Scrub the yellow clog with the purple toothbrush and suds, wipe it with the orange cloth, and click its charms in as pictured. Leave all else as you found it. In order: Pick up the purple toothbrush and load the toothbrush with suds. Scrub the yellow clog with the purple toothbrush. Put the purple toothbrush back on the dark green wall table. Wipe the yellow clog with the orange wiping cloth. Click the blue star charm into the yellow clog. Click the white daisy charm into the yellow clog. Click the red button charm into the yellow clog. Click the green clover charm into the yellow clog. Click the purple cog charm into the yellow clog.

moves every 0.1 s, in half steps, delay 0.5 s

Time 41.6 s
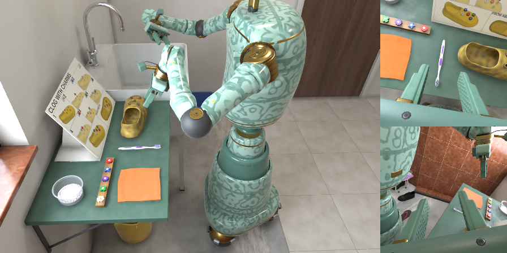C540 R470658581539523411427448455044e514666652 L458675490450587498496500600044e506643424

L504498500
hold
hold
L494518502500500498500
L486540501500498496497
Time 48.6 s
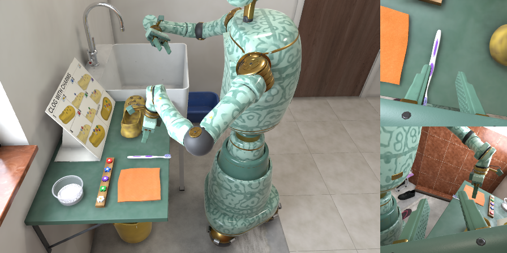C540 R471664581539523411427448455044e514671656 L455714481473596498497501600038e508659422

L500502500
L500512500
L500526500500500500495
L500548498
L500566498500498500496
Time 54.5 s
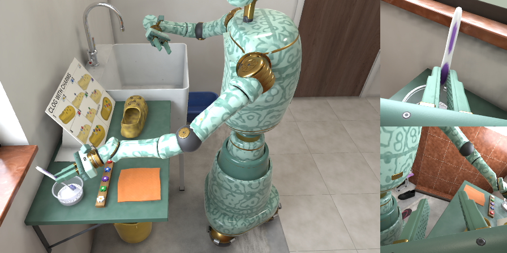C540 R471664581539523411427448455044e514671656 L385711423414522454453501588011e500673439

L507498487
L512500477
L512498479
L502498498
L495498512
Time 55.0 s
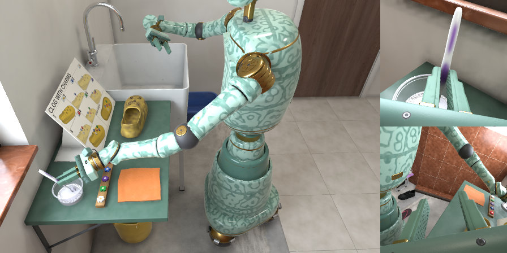C540 R471664581539523411427448455044e514671656 L384715425415522453452501588011e498675445

L495498514
hold
hold
hold
L500488500
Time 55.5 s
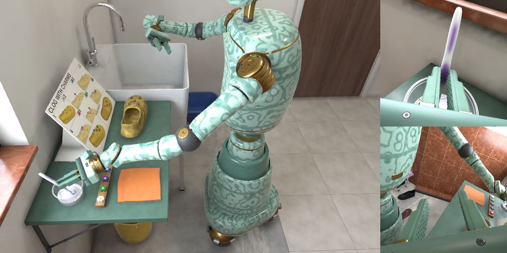C540 R471664581539523411427448455044e514671656 L386715422415522453452501588011e500675442

L500472500
L502448500e507476468
L504430502500502500500
L513424517500510494500
L525430536503518488500
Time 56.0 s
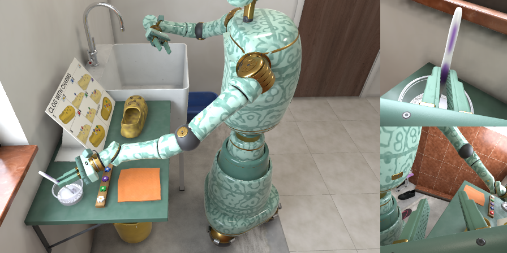C540 R471664581539523411427448455044e514671656 L385714423415522453452501588011e499675442

L543448562505528482500
L559466585506538476500
L569480596508544473500
L570484598508546471500
L570484598508546473500
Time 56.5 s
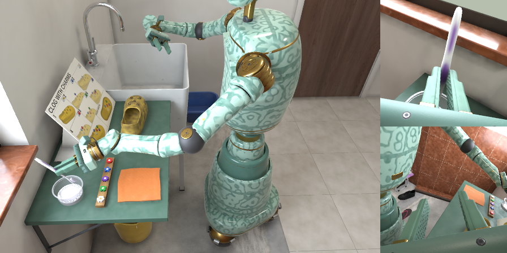C540 R471664581539523411427448455044e514671656 L387699426413525457456502590011e502669434

L572484600508544471500
L574484600508544471500
L576484598508546471500
L576482598508546471500
L579482597508546471500
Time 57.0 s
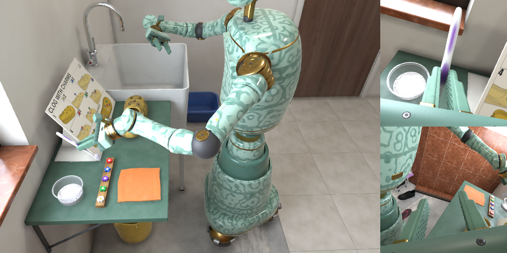C540 R471664581539523411427448455044e514671656 L404692449412547491491502600011e513659418

L579482597508544471500
L581480597508544471500
L581480597508546471500
R500500498500500502500 L581480595508546471500
R497502486498498506500 L583478593508544471500
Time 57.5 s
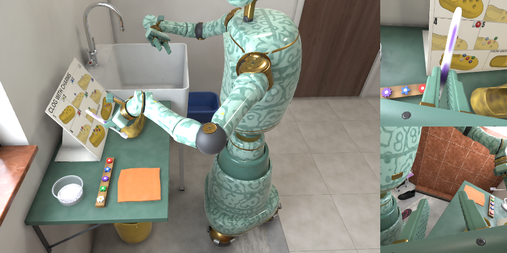C540 R471664581539523411427448455044e514671656 L424688475431567527530492595011e516648412

R491504467495494512497 L583476593508544471500e457486531
R483506440492490519500 L581476591508544471500e453488538
R476510418490488527500 L581476589509544469500e450494546
R473512410487486531500 L581474589510544471500e448498554
R475514412487486531500 L578476584508542473500
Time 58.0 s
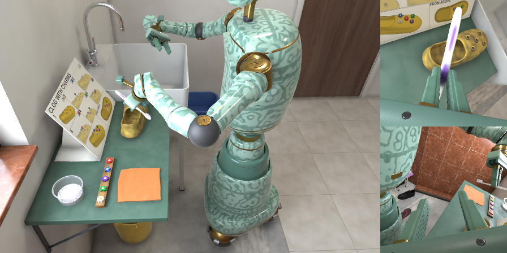C540 R470664580539523411428447455044e514671656 L446683500468578554561474575011e511644415

R481510432490490525500 L561482565506532478500
R488506455493494517500 L541486541505522486500
R494502477 L522492520503510492500
L507496507
hold
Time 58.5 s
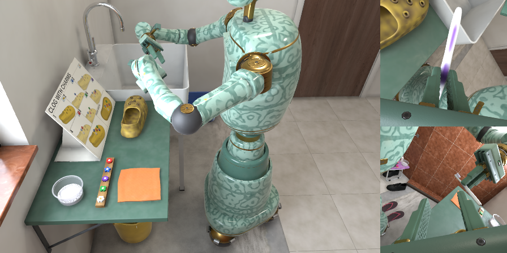C540 R464668559545524414449427454041e500675640 L470676526517575563575448541011e496642429

hold
hold
hold
R502498500
hold
hold
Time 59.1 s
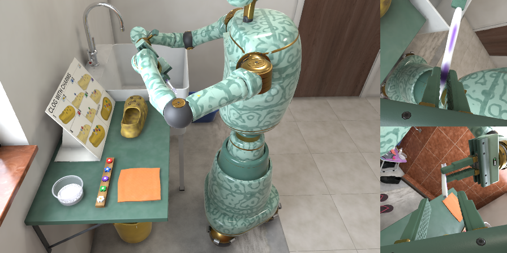C540 R462668553545525414456422455041e497675636 L475674532528573563575442533011e493642434

hold
R505500492498496498500
R509502483496492496497
R513506469494488494500
R517508459493486493495
R521508458493488493500
R523506462496494496493
R523506466
R522506470
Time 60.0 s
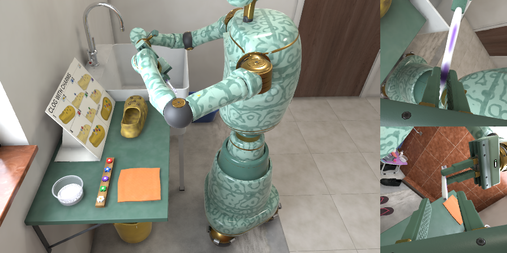C540 R463669552548523415456422455038e497675634 L475674532528573563575442533011e493642434

R518504477
R511502485
hold
R502500498498500500497
R500500500498500500474
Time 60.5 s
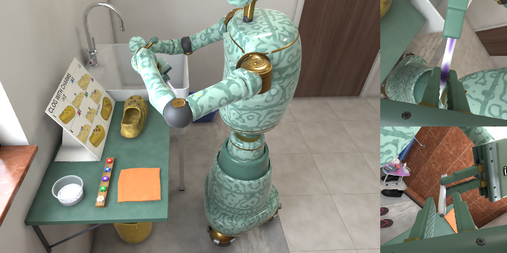C540 R468671541555517418456422454026e495679627 L475674532528573563575442533011e493642434

hold
hold
hold
hold
hold
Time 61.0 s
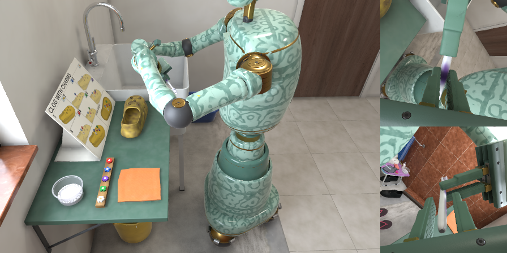C540 R471672538555516418456422455026e496681625 L475674532528573563575442533011e493642434

L502500502502502500523
hold
R502498500500500500500 L502500500500500500500
hold
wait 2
L496490494
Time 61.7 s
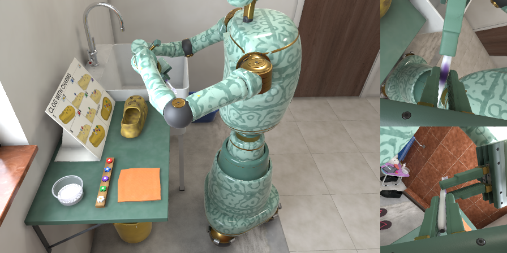C540 R471672538556516418456422455009e496681625 L475674532529572563575442532028e492642434

R500500502 L493480485
R496502504507504493500 L484468473500498502500e507494491
R489504509514512481500 L469462465498494502492e507492491
R479510516525520466500 L436478473492484503500
R470514524534528453500 L409498487485474507492
R464518529536532447500 L396510496483468509500
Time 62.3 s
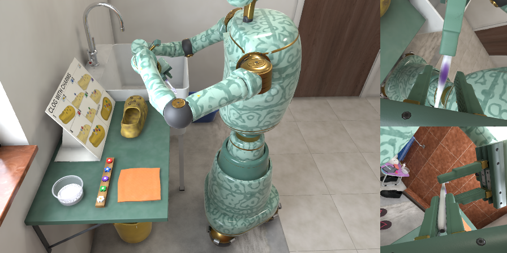C540 R471672538556516418456422455009e496681625 L474673531529572563575442532034e493641433

R463518531537534445500e512502521 L394516498483466509492
R466518527535534443500 L398528500483464509500
R466518527533536440500 L408544501481462511500e479492536
R464518527531538440500 L433568505481464511500e486504527
R466518527531538442500 L459588511483468509496e490520521
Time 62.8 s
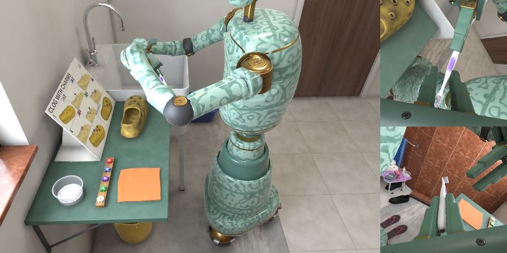C540 R466674541548519414434444451009e497680629 L461668525520577561572446544018e492639434

R466516527529538442500 L479600512487470509500e495532516
R464516527525540440500 L491602513487472509495e497534514
R466518525523542440500 L497600514489476507500e495536518
R466520527521544441500 L497596512489478507500
R466518527519544441500 L499572510492482505500
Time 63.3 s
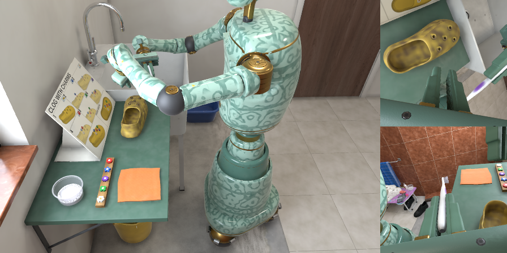C540 R456679549531526408405504469009e501680634 L436678524496587550557461573010e487637443

R466518527519544439500 L501546508494488504500
R466518525517544441500 L502524504
R466518525513546443500
R468516526511546443500
R470516524510544445500
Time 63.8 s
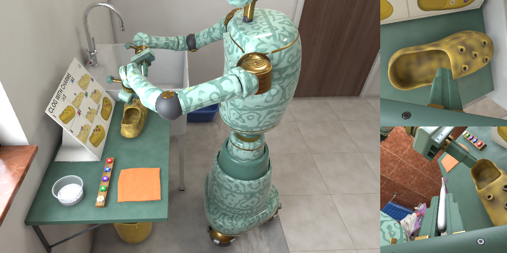C540 R445685557511537408423562515009e503679639 L433707528479591536538474589000e485648449

R478514518509534459500
R485508513506522474500
R494502506503510488500
R500500502500504496500
hold
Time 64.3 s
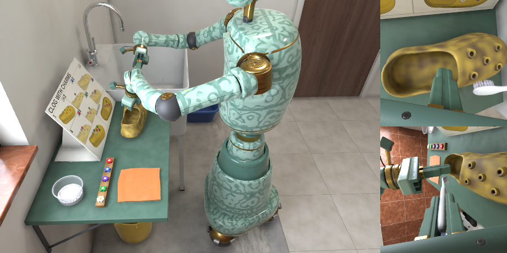C540 R437689563497546411473585545009e503678641 L433711529477592533535476591000e484649451

R500498500
L502500500
R502500500 L500510500
R504504502 L500524500
R504508504 L500542500
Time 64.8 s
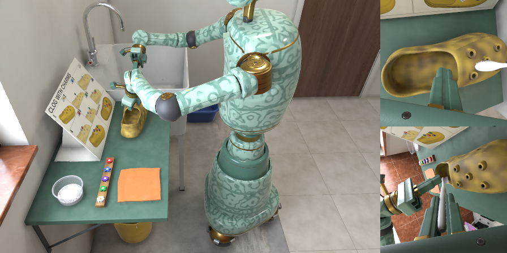C540 R433692566492552415502586552009e503677642 L433711529477591533535476591000e484649451

R504512504 L502558500
R504512506 L500564502
R504514506 L500560502
R504516506 L500546500
R504520504 L502532500
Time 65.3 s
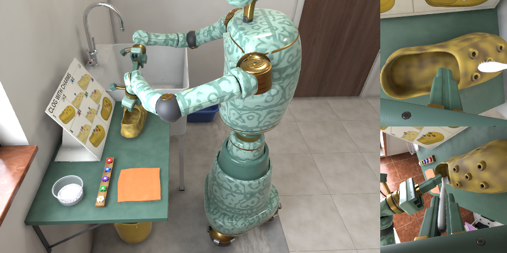C540 R433692566492551415502586551009e503677642 L433714529477591533535476591000e485650451

R502520502 L502518500
R500524500 L502520500
R498526500 L502520500
R500524500
R500520498
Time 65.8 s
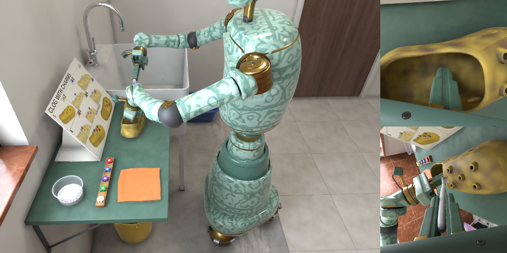C540 R434696568492551415501586551009e505678642 L433729529477592533535476591000e486659454

R498514498
R498510498
hold
hold
hold
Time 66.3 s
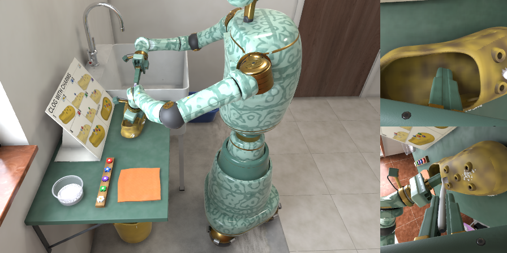C540 R435702569492550414501586550009e506680642 L433730529476591533535477591000e486660454

R500504480
R499508468
R499512490
R500512524
R500512546 L500506502
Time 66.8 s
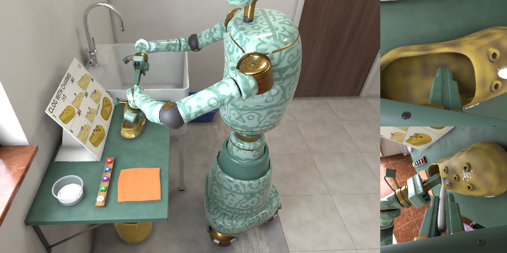C540 R434704568492551414501586551009e506681641 L433731529476591533535477591000e486661454

R498510544e507492513 L500506502500500500500
R499504512e498496500
R498500478e491500489
R497498458
R497502458
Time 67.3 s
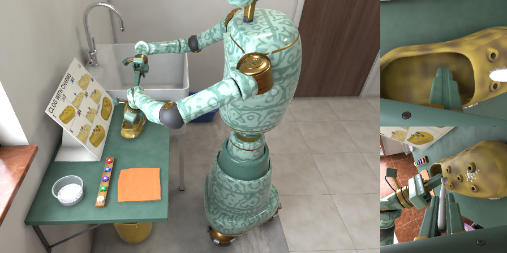C540 R434705567492549413501587549009e506682640 L433731529476591533535476591000e486661455

R499506488
R502512522
R500514544
R500510546
R499504512
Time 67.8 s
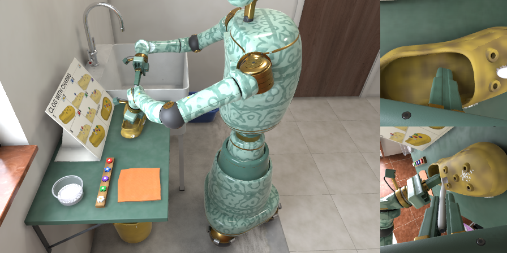C540 R434704567492550414501586550009e506682640 L433731529476591533535477591000e486661455

R498500478
R497498458
R497500458
R499506490
R500512524
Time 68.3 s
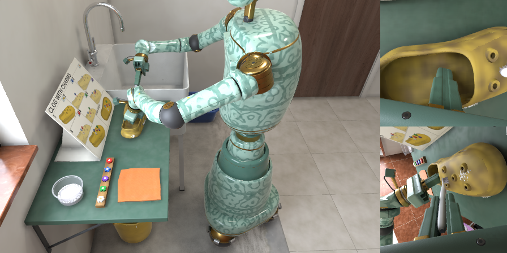C540 R435705571492549413501587549009e507681642 L433731529476591533535477591000e486661455

R500512544
R500510544508500499500
R499504512
R498500480
R497498458
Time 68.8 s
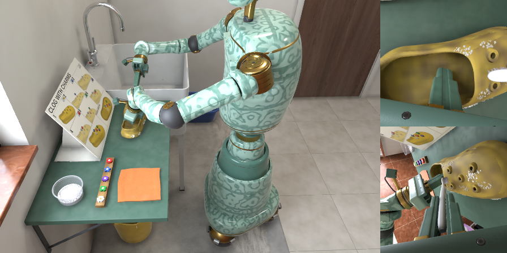C540 R434704565492550414501587550009e506682639 L433731529476591533535477591000e486661455

R497502458
R499508490
R500512524
R500512544
R500508544
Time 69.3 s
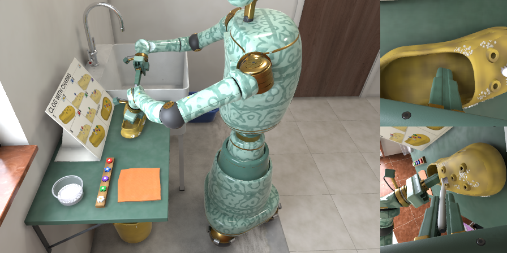C540 R434705570492550414501587550009e507681641 L433731529476591533535477591000e486661455

R499504512
R498500478e491504487
R497500458
R497502458
R499506490
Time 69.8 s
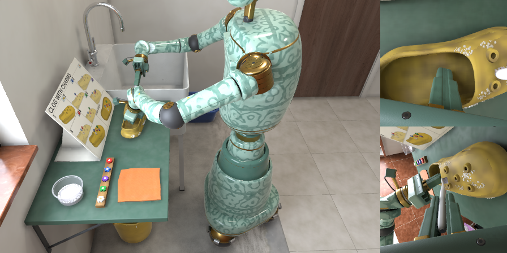C540 R434705569492549413501587549009e507681641 L433731529476591533535477591000e486661455

R500512524
R500514544
R500510546
R499504514
R497500482
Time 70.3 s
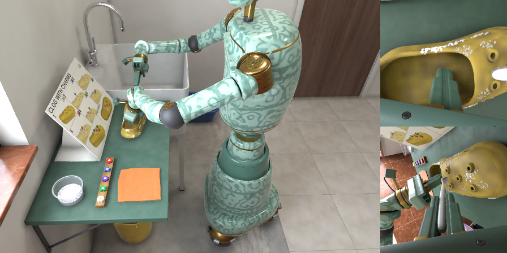C540 R434704565492550414501587550009e506682639 L433731529476591533535477591000e486661455

R498500476
hold
hold
hold
R500492504
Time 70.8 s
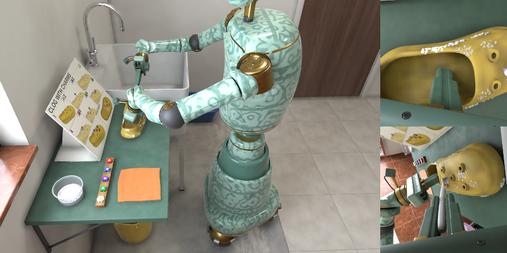C540 R434705571492549413501587549009e507681642 L433731529476591533535477591000e486661454

R501482518502502500500
R497482560
R497496594
R496520580
R497536540500500500500
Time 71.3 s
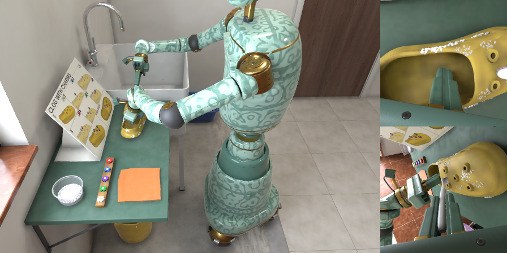C540 R434704569492551414502586551009e506681641 L433731529476591533535477591000e486661455

R498528494
R498512472
R499510490
R500514520
R500516544
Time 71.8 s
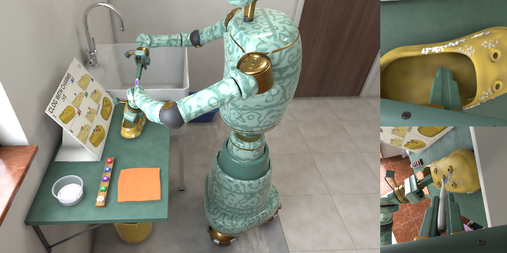C540 R434705585491551414502586551009e509677647 L433731529476591533535477591000e486660454

R500514544
R499506512
R498500476
R498498454
R498500454
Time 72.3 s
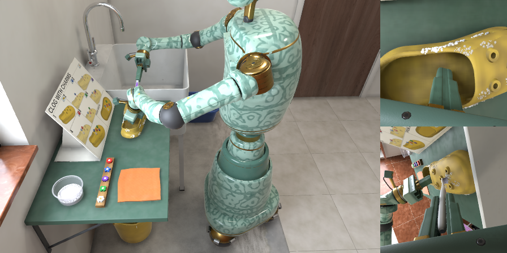C540 R434707585491548413501587548009e510679646 L433731529476591533535477591000e486661455

R499506488
R500512522
R501516542
R500514544
R499506512e500498500
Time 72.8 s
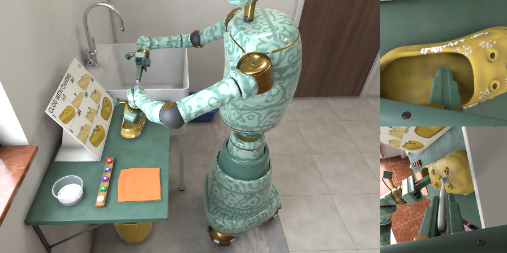C540 R434706584491550414501587550009e509678647 L433731529476591533535477591000e486661455

R498498476
R498498454
R498502456
R499508486
R500514520
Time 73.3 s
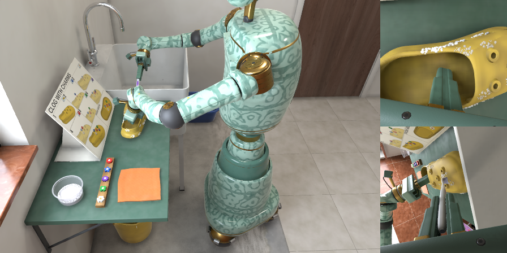C540 R434708589491549413501587549009e510678648 L433731529476591533535477591000e486661455

R500516544
R500514546
R499506512
R498498476
R498496454
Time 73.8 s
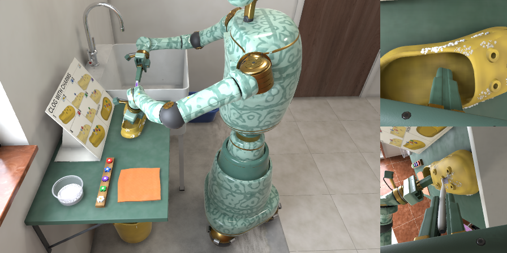C540 R434707583491549413501587549009e509679646 L433731529476591533535477591000e486660455

R500500456
R501506488
R500514522
R501516542
R500512544
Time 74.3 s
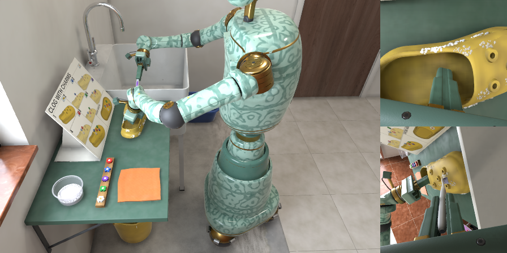C540 R434707586491550414501586550009e510678647 L433731529476591533535477591000e486661455

R499506512
R498500478
R498498456
R498500456
R499508488
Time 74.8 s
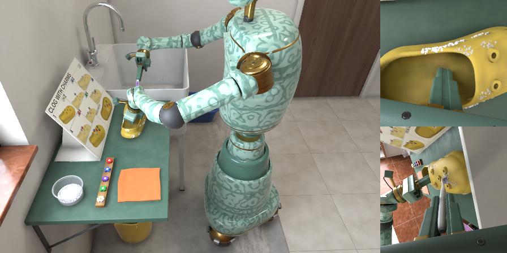C540 R434707588491548413501588548009e510678648 L433731529476591533535477591000e486660455

R500512522
R500514544
R500512544
R499506512
R498498480
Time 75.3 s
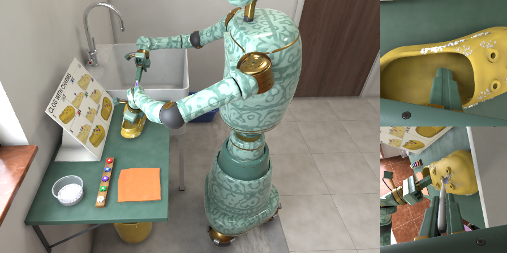C540 R434706582491550414501587550009e509679646 L433731529476591533535477591000e486661455

R498500474
hold
hold
hold
R501482492
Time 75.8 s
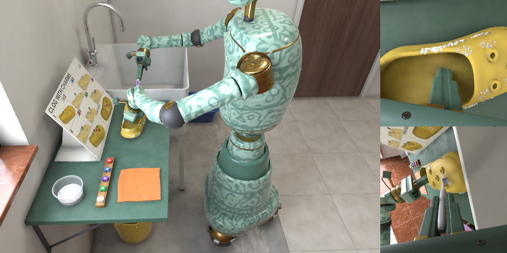C540 R434707587491550414502586550009e510678648 L433731529476591533535477591000e486661455

R500464478e498498500
R499468438e489510481
R500490402
R501510418500502502500
R500522454
